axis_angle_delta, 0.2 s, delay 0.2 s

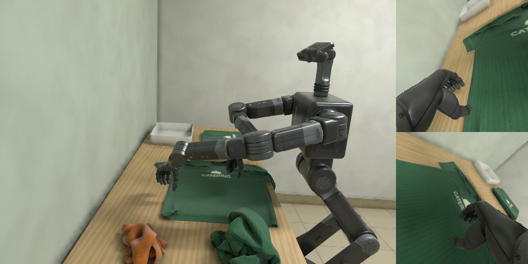R 354 1 73, 2 -2 -100, 64 -77 3, 50, tips 15 15 124, 21 79 125, 4 79 125, -13 80 122, -28 81 110. L 646 164 72, 1 -3 -100, -57 82 -3, 50, tips 15 -14 124, 21 -79 125, 4 -79 125, -13 -79 121, -28 -82 109. Base. Camera 500 1340 678, 3 -96 -29, -100 -5 5

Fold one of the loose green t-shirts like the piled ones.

right position: 0.0 -0.2 0.0; rotation: 0.96 0.29 0.07 0.1; gripper: 4.9; thumb: 0.0 0.0 0.0; index: 0.0 0.0 0.0; ring: 0.0 0.0 0.0; little: 0.0 0.0 0.0
left position: 0.1 -0.2 0.0; rotation: 0.96 0.29 -0.02 0.1; gripper: 5.0; thumb: 0.0 -0.1 0.0; index: 0.0 0.0 0.0; middle: 0.0 0.0 0.0; ring: 0.0 0.0 0.0; little: 0.0 0.0 0.0
base: -0.9 1.8 -3.3
